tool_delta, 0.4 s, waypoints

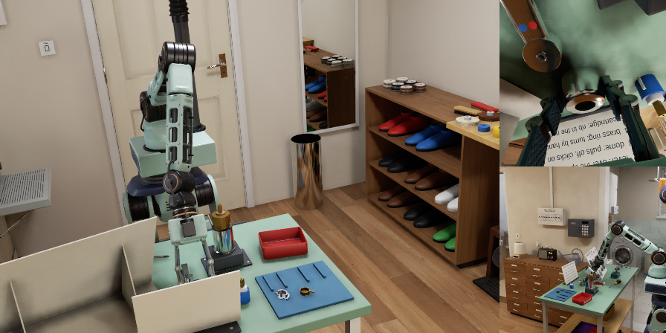R -200 807 1203, 14 82 -56, 97 0 25, 57. Base. Camera 838, -3 37 93, 100 8 0

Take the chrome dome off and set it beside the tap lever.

R501500500500500500528 B500500500
